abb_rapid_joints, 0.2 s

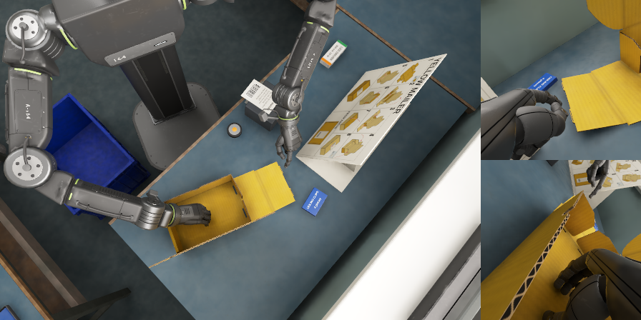R joints 76 30 -106 78 105 -28 -55, 569 -54 16, 25 0 -97, 9 100 3, 29, tips 12 18 104, 17 59 105, 4 59 106, -10 60 102, -23 61 92. L joints 93 70 -124 115 40 -35 90, 485 269 62, -1 -32 -95, -98 -17 6, 0, tips 28 -67 79, 24 -93 102, 4 -34 54, -9 -31 52, -19 -31 47. Torso joints 728. Base. Camera 704 27 1045, -24 11 -96, 41 91 1
T_ROB_R: MoveAbsJ [76.0,30.1,-105.7,77.8,104.6,-27.6,-54.7], vmax, fine, tool0;
T_ROB_R: g_MoveTo 28.6;
T_ROB_R: Set_thumb [12.2,18.1,103.9];
T_ROB_R: Set_index [17.4,59.2,105.1];
T_ROB_R: Set_middle [3.9,59.4,105.6];
T_ROB_R: Set_ring [-10.1,59.8,102.4];
T_ROB_R: Set_little [-22.9,61.5,91.5];
T_ROB_L: MoveAbsJ [92.5,69.9,-123.7,115.1,40.0,-34.7,90.2], vmax, fine, tool0;
T_ROB_L: g_MoveTo 0.0;
T_ROB_L: Set_thumb [27.6,-67.3,79.0];
T_ROB_L: Set_index [24.4,-92.9,101.5];
T_ROB_L: Set_middle [4.2,-33.8,54.2];
T_ROB_L: Set_ring [-8.5,-30.9,52.1];
T_ROB_L: Set_little [-18.8,-31.3,46.7];
Set_torso [727.6];
Set_base [0.0,0.0,0.0];

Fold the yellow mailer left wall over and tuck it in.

T_ROB_R: MoveAbsJ [75.5,29.6,-106.0,76.9,104.4,-27.7,-55.0], vmax, fine, tool0;
T_ROB_R: g_MoveTo 32.7;
T_ROB_R: Set_thumb [12.1,19.1,104.4];
T_ROB_R: Set_index [18.8,68.0,106.4];
T_ROB_R: Set_middle [3.9,58.7,104.9];
T_ROB_R: Set_little [-22.9,61.6,91.5];
T_ROB_L: MoveAbsJ [89.3,68.4,-123.2,112.4,37.0,-32.7,92.5], vmax, fine, tool0;
T_ROB_L: Set_thumb [27.5,-65.6,79.3];
T_ROB_L: Set_index [24.5,-92.7,101.7];
T_ROB_L: Set_middle [4.1,-33.6,54.0];
T_ROB_L: Set_ring [-8.4,-31.7,49.7];
T_ROB_L: Set_little [-18.7,-31.7,46.0];
